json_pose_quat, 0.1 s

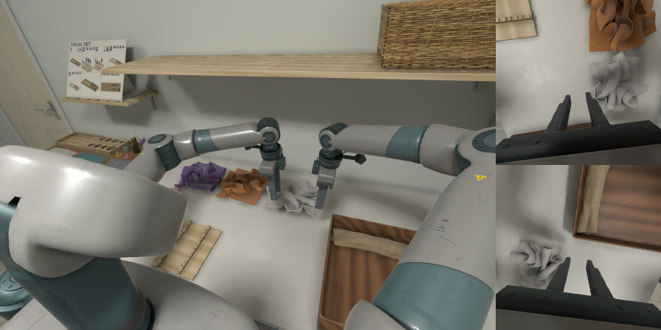R 657 -173 965, 6 7 -100, -100 0 -6, 40. L 655 -13 964, 6 -7 -100, 100 0 7, 37. Base. Camera 2 -189 1533, 77 33 -54, 35 -93 -7
{"right": {"position": [0.657, -0.173, 0.965], "rotation": [0.047, -0.707, 0.706, 0.002], "gripper": 0.040}, "left": {"position": [0.655, -0.013, 0.964], "rotation": [0.049, 0.707, 0.705, -0.003], "gripper": 0.037}, "base": [0.000, 0.000, 0.000]}

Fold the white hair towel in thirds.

{"right": {"position": [0.694, -0.156, 0.948], "rotation": [0.038, -0.707, 0.706, 0.000], "gripper": 0.037}, "left": {"position": [0.690, 0.008, 0.945], "rotation": [0.039, 0.711, 0.702, 0.000]}, "base": [0.000, 0.000, 0.001]}
